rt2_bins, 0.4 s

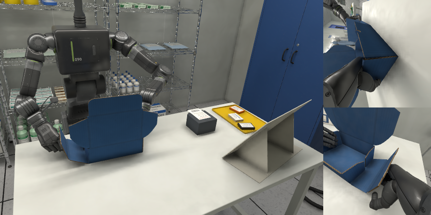R 485 -201 25, -12 44 -89, 99 12 -7, 30, tips 16 16 107, 16 78 107, 6 44 75, -10 40 66, -22 39 60. L 569 108 25, 66 4 -75, 3 100 7, 4, tips 12 -38 123, 21 -57 123, 4 -57 124, -12 -57 121, -27 -58 109. Base. Camera 1401 -260 658, -78 45 -45, 47 88 6

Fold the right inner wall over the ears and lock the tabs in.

0 131 153 156 92 137 134 175 128 128 128 128 128 128 128 128 128 128 128 128 128 128 128 128 128 128 128 128 128 255 128 128 128 128 128 128 128 128 128 128 128 128 128 128 128 128 128 128
